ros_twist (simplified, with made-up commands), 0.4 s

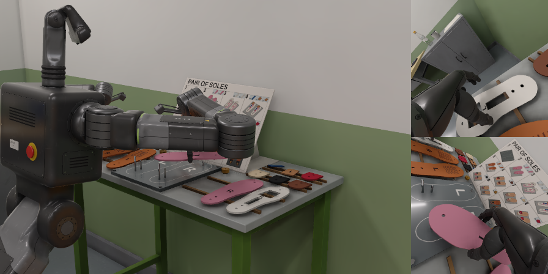R 437 -131 92, 0 -1 -100, 78 63 -1, 75, tips 15 3 125, 24 94 126, 6 92 125, -10 43 56, -22 42 51. L 435 424 46, 0 0 -100, 0 -100 0, 90, tips 15 6 124, 24 -100 125, 6 -100 125, -10 -40 66, -21 -39 60. Base. Camera -690 -1274 582, 70 67 -26, 69 -72 -1

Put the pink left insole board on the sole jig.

right_twist: {linear: {x: 0.012, y: 0.107, z: 0.000}, angular: {x: 0.01, y: -0.02, z: -1.26}}
right_gripper: {position: 0.061}
right_thumb: {thumb_x: 0.000, thumb_y: 0.000, thumb_z: 0.000}
right_index: {index_x: 0.000, index_y: 0.000, index_z: 0.000}
right_middle: {middle_x: 0.000, middle_y: 0.000, middle_z: 0.000}
right_ring: {ring_x: 0.000, ring_y: 0.000, ring_z: 0.000}
right_little: {little_x: 0.000, little_y: 0.000, little_z: 0.000}
left_twist: {linear: {x: 0.000, y: 0.000, z: 0.000}, angular: {x: 0.00, y: 0.00, z: 0.00}}
left_gripper: {position: 0.091}
left_thumb: {thumb_x: 0.000, thumb_y: 0.000, thumb_z: 0.000}
left_index: {index_x: 0.000, index_y: 0.000, index_z: 0.000}
left_middle: {middle_x: 0.000, middle_y: 0.000, middle_z: 0.000}
left_ring: {ring_x: 0.000, ring_y: 0.000, ring_z: 0.000}
left_little: {little_x: 0.000, little_y: 0.000, little_z: 0.000}
cmd_vel: {linear: {x: 0.000, y: 0.000}, angular: {z: 0.000}}
